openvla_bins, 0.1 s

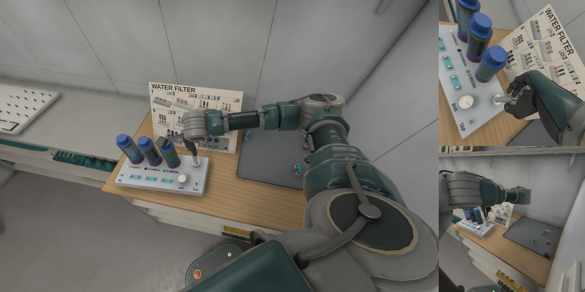R -106 16 677, 9 67 73, -44 -63 64, 22, tips 14 27 124, 24 63 125, 5 65 125, -10 41 57, -22 41 51. Base. Head -27 56. Camera 738, 0 -56 -83

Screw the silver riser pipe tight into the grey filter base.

128 128 128 128 106 95 73 128 129 128 128 128 128 129 128 128 128 128 128 128 128 128 128 128 128 128 128
